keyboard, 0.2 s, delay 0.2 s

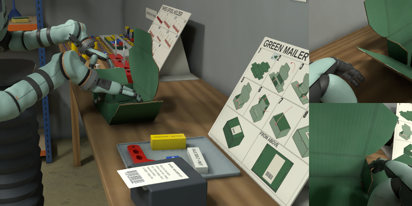R -104 398 1313, 22 84 50, 96 -9 -26, 81, tips 13 -31 88, 18 109 90, 4 110 91. L -187 387 1612, 4 88 -47, -100 0 -9, 46, tips 13 -10 105, 18 -69 105, 3 -68 105. Base. Camera 446, 0 29 96, 100 0 0

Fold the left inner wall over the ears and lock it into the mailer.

R> x1 thumb 0 0 1 L> d3 f1 s9 l1
